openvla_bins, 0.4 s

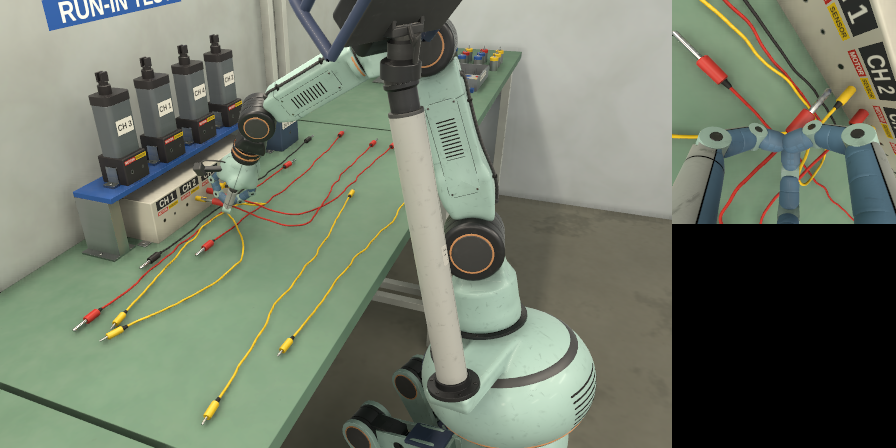R -242 -41 1280, -36 66 65, 7 -68 73, 0, tips 0 -7 132, 9 2 126, -2 8 133. Base. Camera 631, -3 -88 -48

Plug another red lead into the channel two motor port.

111 137 144 127 132 134 0 128 127 129 129 129 130 127 129 130 128 128 128
